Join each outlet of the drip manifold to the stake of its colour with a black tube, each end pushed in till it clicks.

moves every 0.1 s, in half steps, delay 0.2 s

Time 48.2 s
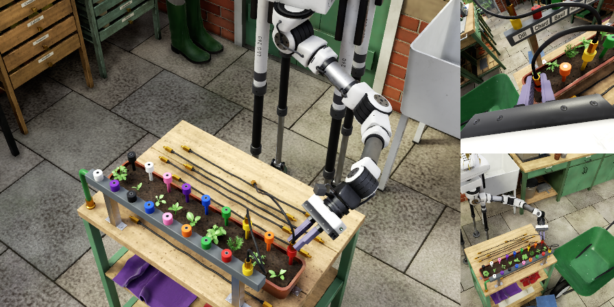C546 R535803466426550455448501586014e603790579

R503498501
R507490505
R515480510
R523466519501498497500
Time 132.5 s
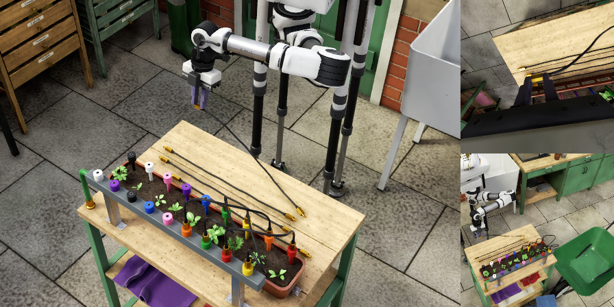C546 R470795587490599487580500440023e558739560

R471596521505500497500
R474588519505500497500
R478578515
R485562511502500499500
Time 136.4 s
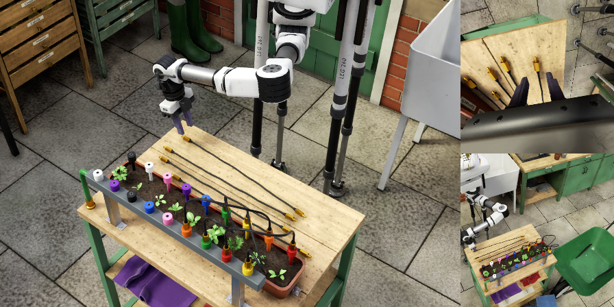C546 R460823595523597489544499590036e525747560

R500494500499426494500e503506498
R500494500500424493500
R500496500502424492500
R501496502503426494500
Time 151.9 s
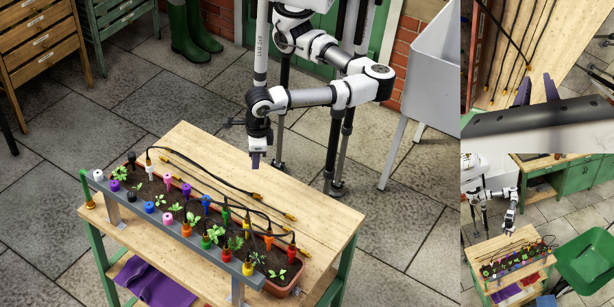C546 R515809540498600500499500600025e600759573

hold
hold
hold
R504514491507506500500
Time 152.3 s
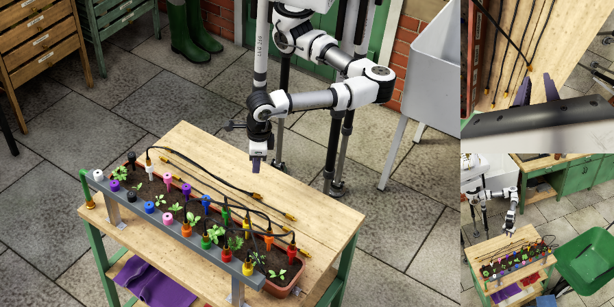C546 R515809539498600500500500600025e600759573

R507530480518512503500
R511552466531518505500
R514564460536522507500
R509570467533522504500
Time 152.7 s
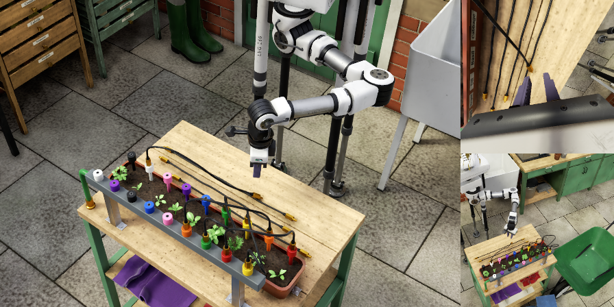C546 R516815536496599512508489599025e598764572

R501568481525518504500
R490556499514510501500
R486544508
R487530510500500500500
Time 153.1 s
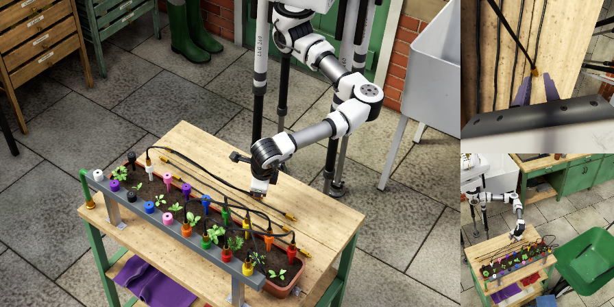C546 R517828532496595531520470593025e592773568

R492518507
hold
hold
hold
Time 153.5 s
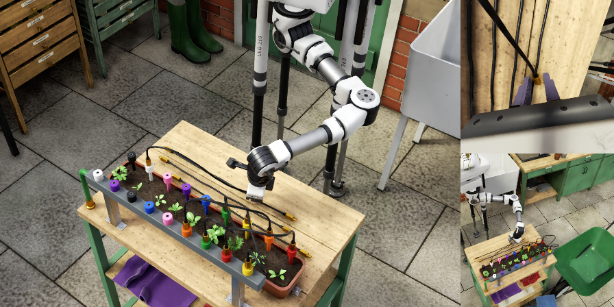C546 R515832533496595531520470593025e591775568

R500500500
hold
hold
R500500500500500500475
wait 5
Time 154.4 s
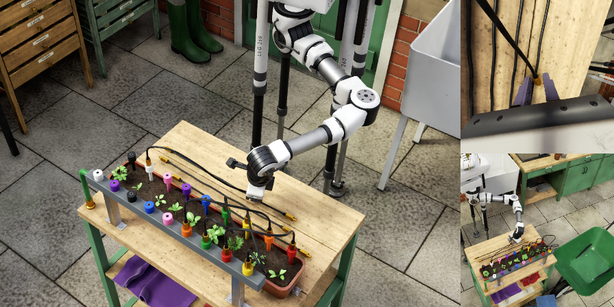C546 R515832533496595531520470593013e591775568

hold
hold
R502488499
R504474495
R503452494499498503500
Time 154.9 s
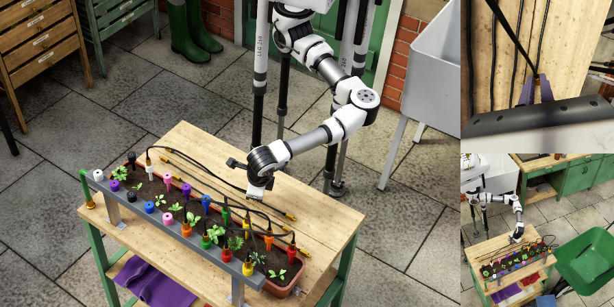C546 R515832533496595531520470593012e591775568

R494434494496496505500
R473414497493488511500
R452402500491482517500e499476498
R438394501489478520500e498474497
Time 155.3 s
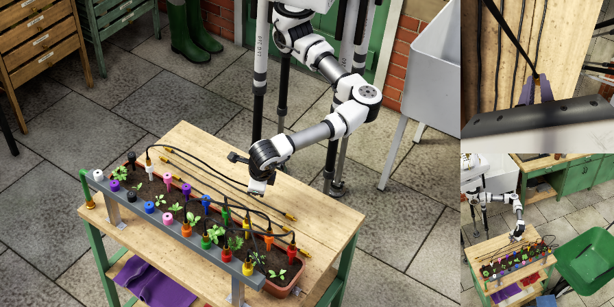C546 R514822532493595529519473594012e592769568

R432390502489476520500
R432388502488476523500
R430388503488476523500
R428394502488476523500
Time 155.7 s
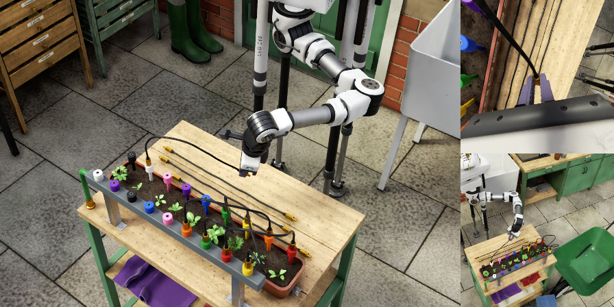C546 R502800532476595519506482598012e591763567

R423398498488476523500
R411410494488476523500
R402420490488476523500
R394430487488476523500
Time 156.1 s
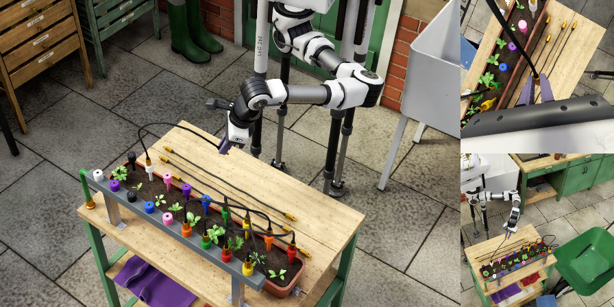C546 R487779532459591505492491599012e587755565

R390432485486476524500
R384444483486476524500
R383456482485476522500
R379476477487474521500
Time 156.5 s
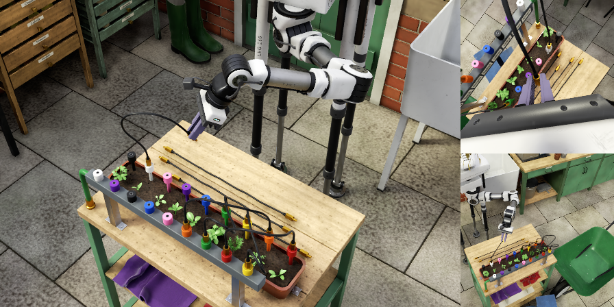C546 R465764529446583489476497597012e575747562

R375488475486474524500
R372498474486476524500
R373500476485476522500
R378508476487476521500
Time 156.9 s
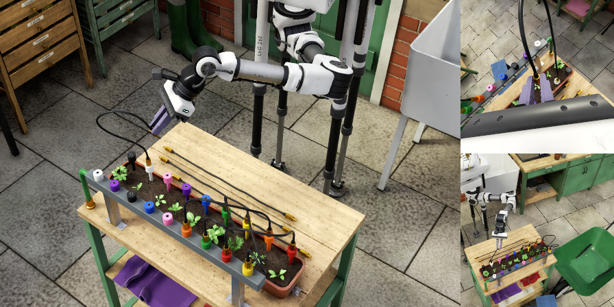C546 R440759525437572472459501591012e559743559

R389520476487476521500e414514494
R409548474487476521500
R428570475489478520500
R449572479491482517500
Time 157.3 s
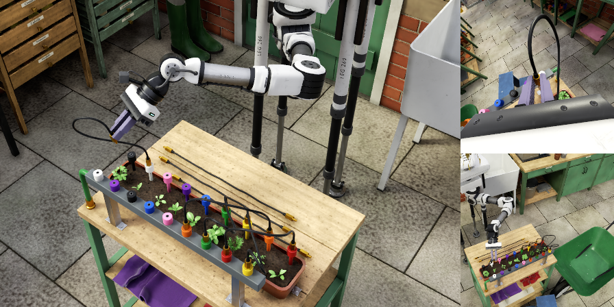C546 R416761520433560455445501583012e542745558

R468558484493488511500
R485534490
R495514496
R500502500498498501500
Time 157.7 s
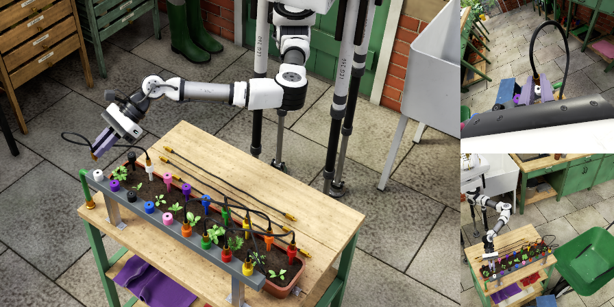C546 R407774517433550444436500577012e536753557

hold
hold
hold
hold
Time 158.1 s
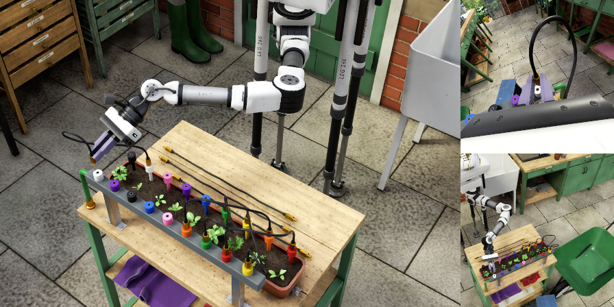C546 R406774517433549443435500576012e535754557

R510514497
R517528493
R513530490499500503500
R502522492
R497514495
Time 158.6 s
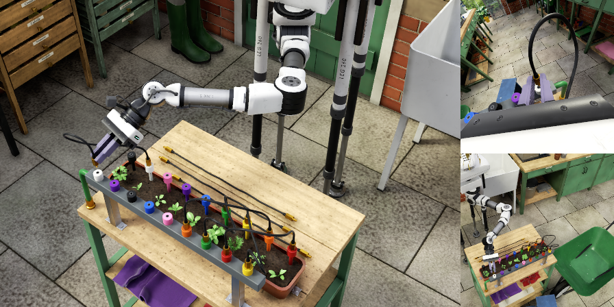C546 R408778516434549443435500576012e538756556

R495512496
R495510496
R497514495
R498518497501500497500
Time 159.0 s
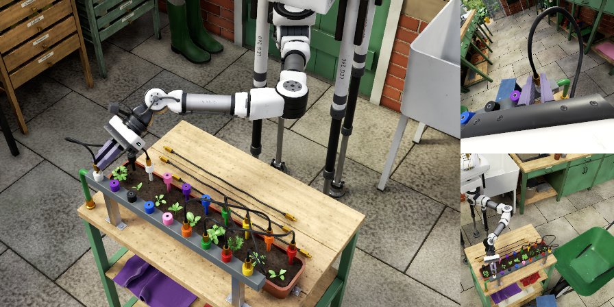C546 R408781515433548443435500576013e537758556

R500526496502500496500
R500524496
hold
hold
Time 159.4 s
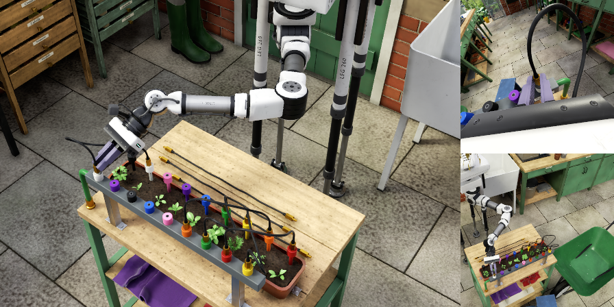C546 R408782515433548444436500577012e537759556

hold
R500528496505498493500
R500534496
R500536496505500493500
R500538496
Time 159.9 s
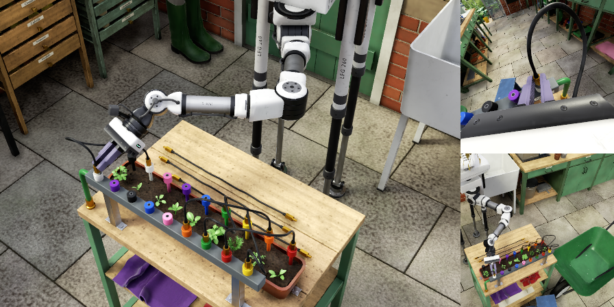C546 R408782515433548443435500576012e537759556

R500534496
R500536496506498494500
R500538496
R500540496507498492500
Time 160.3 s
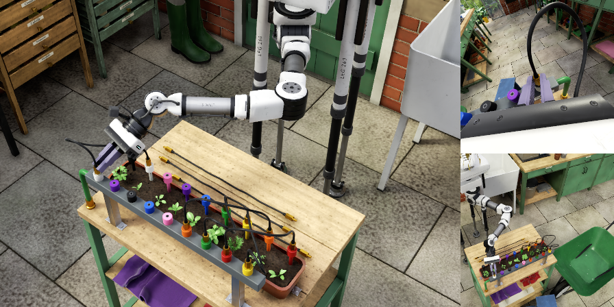C546 R408783515433548444436500577012e537760556

hold
hold
R500542496
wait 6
R500540496
R500530496506498494500
R501520497502498496500
R501512497502500499500
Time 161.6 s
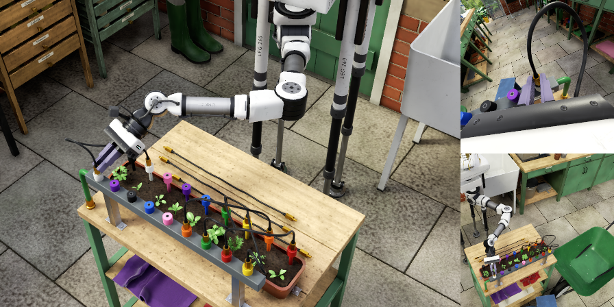C546 R408783515433548444436500577012e537760556

R501506497500500500500e500494500
R501504497
hold
hold
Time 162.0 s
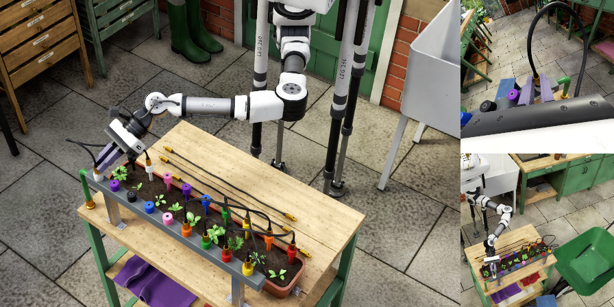C546 R408783515433548443436500577012e537759556

R501504497500498500510
hold
hold
hold
hold
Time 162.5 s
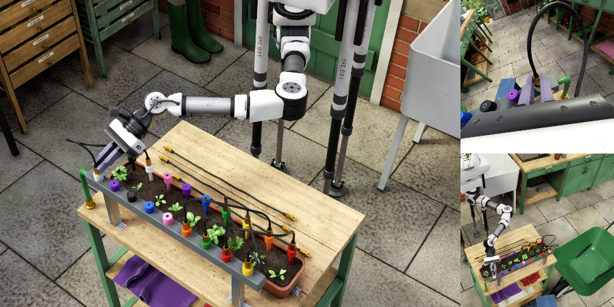C546 R408783515433548443435500576012e537759556

hold
R505494504
R510486510
R521472513502500499500
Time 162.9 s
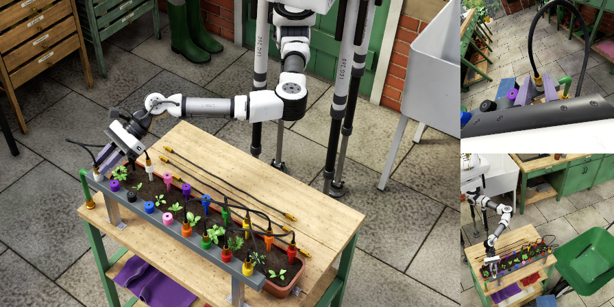C546 R408784514433548443435500576022e538759556

R535458517
R554444510504500495500
R572434498507500492500
R587430499513500486500
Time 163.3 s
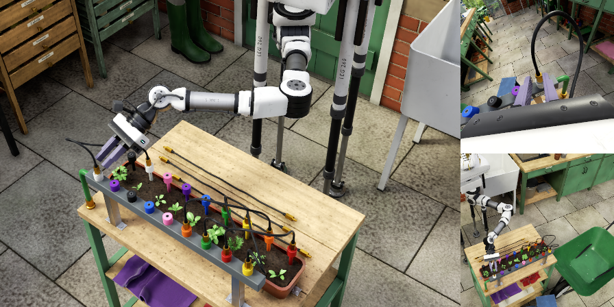C546 R413777517433549443435500576022e544754556

R593432518519500477500
R590442545525498472500
R583456563529492467500
R571476575534482467500e501446518
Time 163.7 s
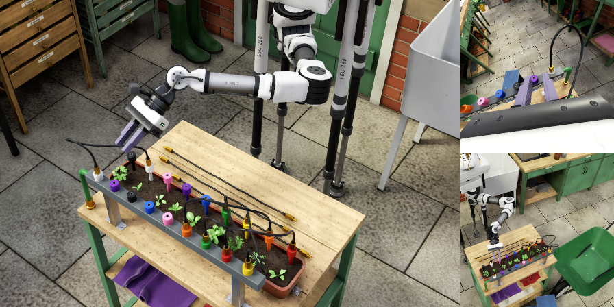C546 R431763519440561449435500576022e556741559

R560494583534470467500e476462511
R550506587535462468500e460484502
R547510586536458470500e453494499
R541518583538456474500e456494500
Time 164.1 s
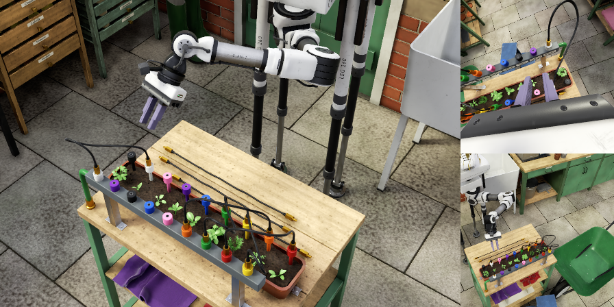C546 R445759535462583458424499565022e553733562

R532528576538454478500e459494501
R521546569538452483500e465498499
R509564564540450486500e471506498
R503576561540450489500
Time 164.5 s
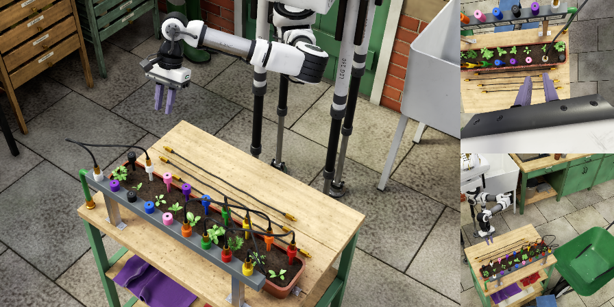C546 R453762551488596474408499539022e546732562

R500580560540448493500
R500580560540448498500
R500580560539446500500
R499578558539446503500
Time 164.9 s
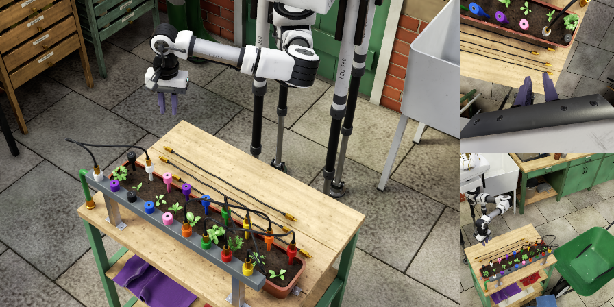C546 R453778563499600499400499504022e543739560

R499580558536444507500
R494582554534444511500
R490586543531442514500
R483590531528442516500
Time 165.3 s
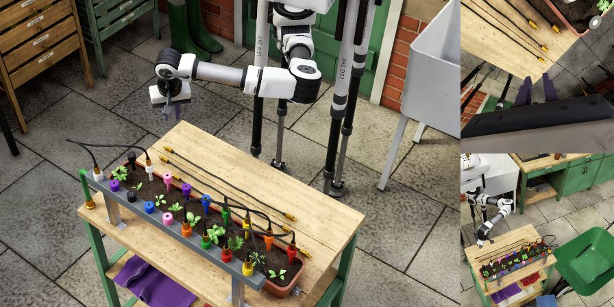C546 R453794575491597522406500465022e549751557

R478594522523440517500e547580498
R478586517518446515500
R482570513514456513500
R489546509509472508500
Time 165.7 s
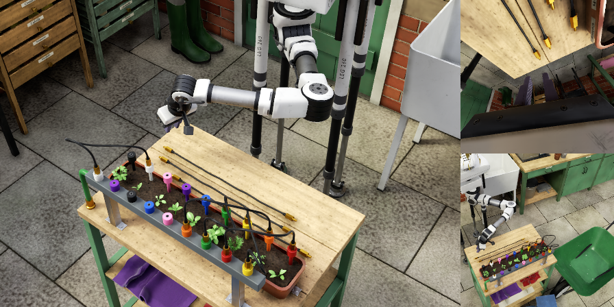C546 R449813581470590532428500431022e558766556

R495520503505486504500
hold
hold
hold
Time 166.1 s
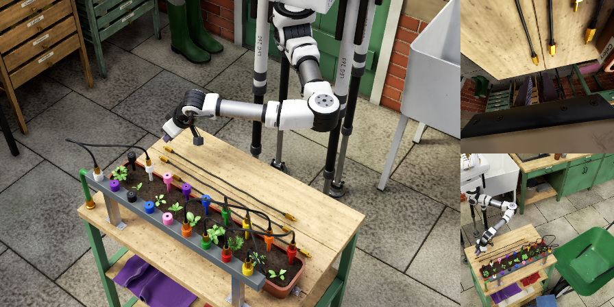C546 R447821583460586530441501419022e561770556

hold
R500514500
R500528500498500501500
R500546500
R500554500
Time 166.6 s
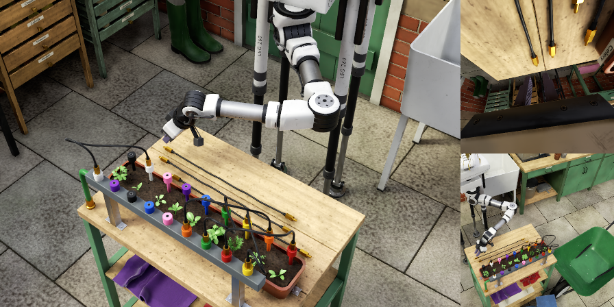C546 R447823583460586530441501419022e561771557

R500554500
R500544500
R500528500
R500518500
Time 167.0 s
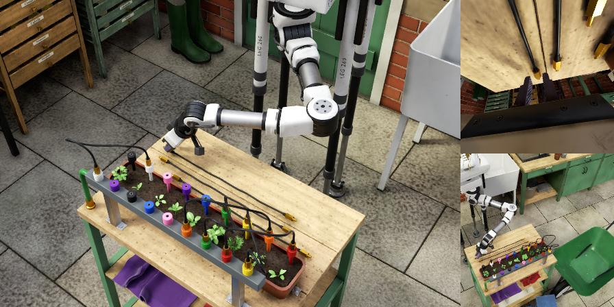C546 R447834583459586530441500419022e561776557

hold
hold
hold
hold
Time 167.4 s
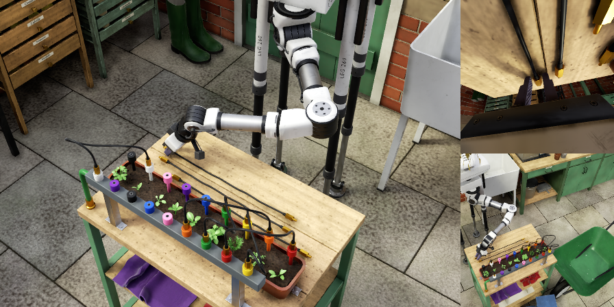C546 R447836583460587530441500419022e561777557

hold
R500500500498500501477
hold
hold
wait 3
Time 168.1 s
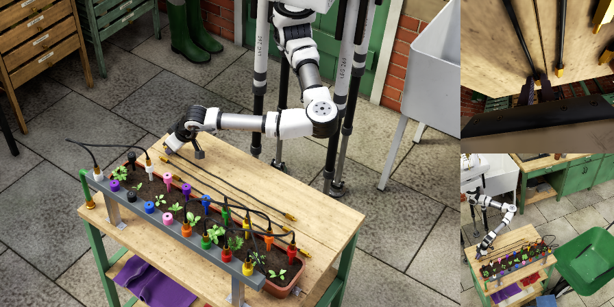C546 R447836583459587529441499419014e561777557

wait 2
R500488500
R500472500499500498500
R506454494494502497500
R514446485488508495500
R529442467473516490500
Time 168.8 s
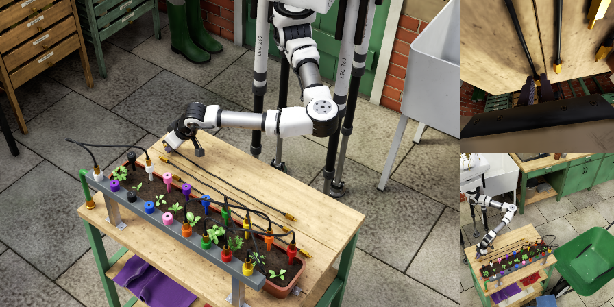C546 R448831582460587528441498420014e561773557

R544444452462524485500
R551446441451528482500
R554448437448530482500
R553444435448532482500e512418516
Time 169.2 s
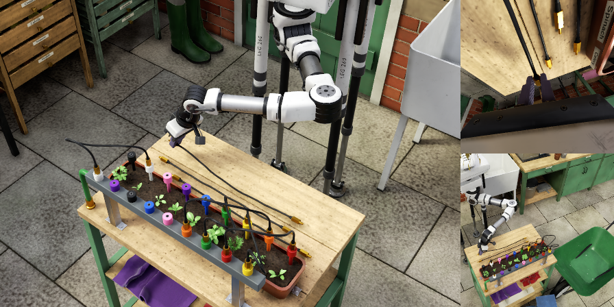C546 R455819574471595511429486431014e562758557

R553444435448532482500
R552442433448530482500
R549442433447530480500e521444520
R539444431448530482500e515470514
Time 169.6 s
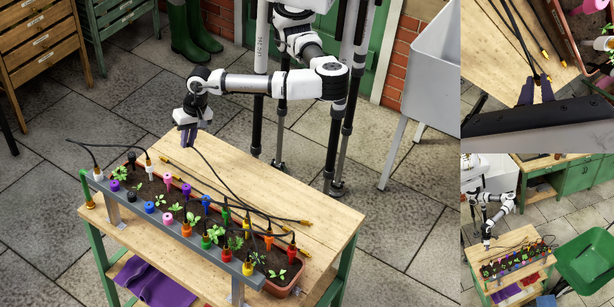C546 R466808560482596480414475456014e566741561

R527450427448530482500e513492506
R509456419448530482500e501498502
R491460413448530482500e490494499
R480464410449530483500e488504495
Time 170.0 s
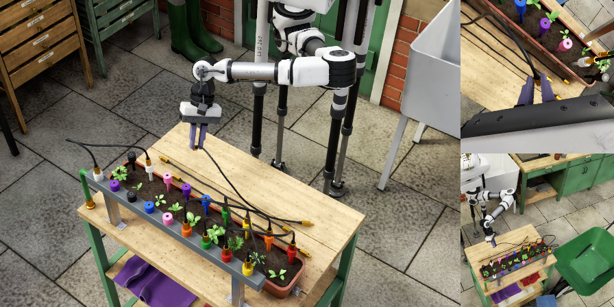C546 R472797545487586450404476485014e569738563

R477466412449530483500e488506495
R474476415449530483500
R472486424452528484500
R473502442461524488500
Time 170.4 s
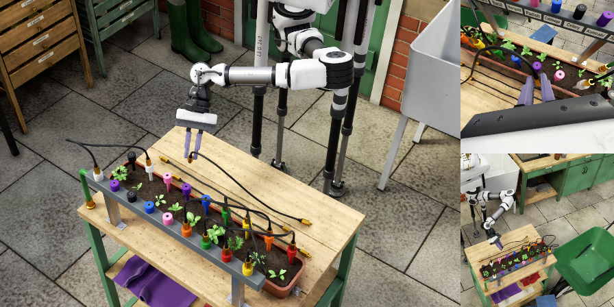C546 R468790527483565426401489512014e566738562

R477514460472518491500
R486514480
R494508494495502499500
hold
